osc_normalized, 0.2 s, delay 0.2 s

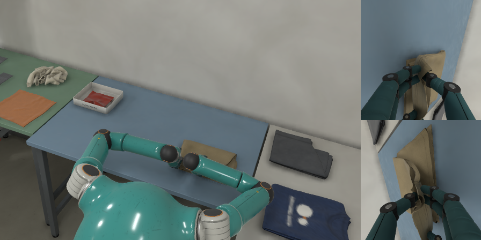R 554 -78 875, 70 -7 -71, -70 9 -70, 0, tips 0 -8 145, 12 7 147, -12 7 147. L 555 44 875, 70 3 -72, 72 4 70, 0, tips 0 8 146, 12 -7 147, -12 -8 147. Base. Camera -719 -323 2093, 77 23 -60, 35 -93 9

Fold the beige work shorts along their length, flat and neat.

[-0.003, 0.000, -0.001, 0.002, -0.007, 0.001, 1.00, 0.000, 0.000, 0.000, 0.000, 0.000, 0.000, 0.000, 0.000, 0.000, 0.000, 0.000, 0.000, 0.000, 0.000, 0.000, 1.00, 0.000, 0.000, 0.000, 0.000, 0.000, 0.000, 0.000, 0.000, 0.000, 0.000, 0.000, 0.000]
